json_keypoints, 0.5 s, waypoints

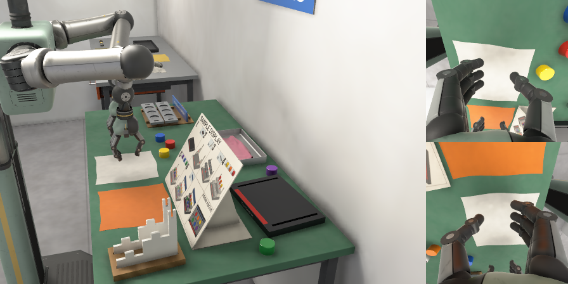R 355 -126 933, -1 0 -100, -100 0 1, 48, tips 0 -33 145, 23 32 147, 0 32 147, -23 32 147. L 354 65 935, 0 0 -100, 100 1 0, 48, tips 0 33 145, 23 -32 146, 0 -32 146, -23 -32 147. Base. Camera 274 -1506 1617, 26 87 -43, 96 -28 1
{"right": {"points": [356.2, -125.8, 1052.8, 389.2, -125.7, 932.5, 321.1, -126.1, 933.1], "thumb": [0.0, -33.4, 144.7], "index": [23.0, 32.5, 146.7], "middle": [0.0, 32.4, 146.7], "ring": [-23.0, 32.4, 146.6]}, "left": {"points": [353.1, 65.2, 1054.7, 387.4, 65.1, 934.9, 319.9, 64.4, 934.6], "thumb": [0.0, 33.2, 145.3], "index": [23.0, -31.9, 146.4], "middle": [0.0, -32.1, 146.5], "ring": [-23.0, -32.0, 146.9]}, "base": [0.0, 0.0, 0.000]}

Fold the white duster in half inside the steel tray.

{"right": {"points": [347.5, -124.7, 977.6, 385.0, -124.5, 856.7, 304.5, -124.9, 858.6], "thumb": [0.0, -40.1, 144.7], "index": [23.0, 38.7, 146.7], "middle": [0.0, 38.4, 146.7], "ring": [-23.0, 38.6, 146.7]}, "left": {"points": [345.1, 83.4, 978.7, 383.7, 83.4, 858.3, 303.6, 82.7, 859.2], "thumb": [0.0, 39.7, 145.2], "index": [23.0, -38.4, 146.4], "middle": [0.0, -38.3, 146.4], "ring": [-23.0, -38.2, 146.9]}}
